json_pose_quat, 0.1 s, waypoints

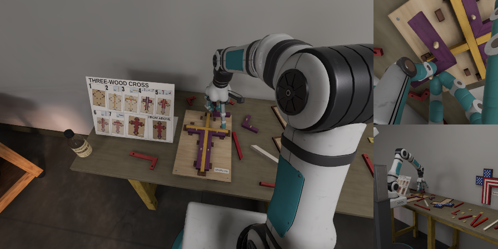R 579 160 107, 7 3 -100, -13 99 2, 8, tips 0 -12 146, 100 -32 140, 7 10 146, -6 10 146, -90 -29 145. Base. Camera 16 199 705, 60 9 -80, 15 -99 0
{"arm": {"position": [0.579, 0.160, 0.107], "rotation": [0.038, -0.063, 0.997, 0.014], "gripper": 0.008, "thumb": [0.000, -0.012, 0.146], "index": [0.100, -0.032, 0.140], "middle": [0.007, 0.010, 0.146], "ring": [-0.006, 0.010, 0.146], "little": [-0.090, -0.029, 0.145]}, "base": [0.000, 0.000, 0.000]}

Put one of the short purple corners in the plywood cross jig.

{"arm": {"position": [0.556, 0.167, 0.061], "rotation": [0.001, -0.005, 1.000, 0.005], "gripper": 0.000, "thumb": [0.000, 0.000, 0.139], "index": [0.101, -0.033, 0.139], "middle": [0.001, 0.001, 0.139], "ring": [0.000, -0.001, 0.139]}}
